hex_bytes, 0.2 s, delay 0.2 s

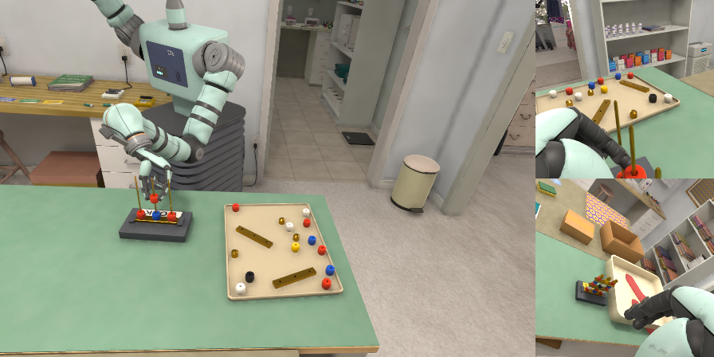R -503 62 918, 0 100 0, -56 0 -83, 81, tips 13 -10 103, 18 89 104, 3 90 105. L -223 439 589, 0 76 -65, -100 0 0, 7, tips 12 -26 104, 13 -53 105, 6 -37 53. Base. Camera 536, 5 53 85, 100 -9 0

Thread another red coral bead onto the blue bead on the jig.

8008008008008008000008008008008008008008008008007E1806827800800800EC97F484E80D7F47B380D800800800800800800
